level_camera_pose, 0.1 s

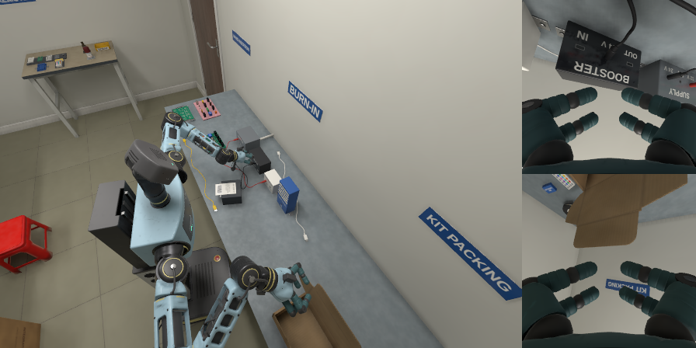R 151 753 158, 81 58 -9, 1 14 99, 25, tips 19 -20 109, 19 20 109, -19 20 109, -19 -20 109. L -51 1030 969, 59 57 56, -75 15 64, 26, tips 19 21 109, 19 -21 109, -19 -21 109, -19 21 109. Base. Camera 1146, 2 78 63, 100 -2 0
R538688289581558491501514599025t500500500i500500500m500500500r500500500 L487757492559557556425515564026t500500500i500500500m500500500r500500500 B500500500

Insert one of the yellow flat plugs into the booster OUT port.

Rt500500499 Li500499501 B500501505
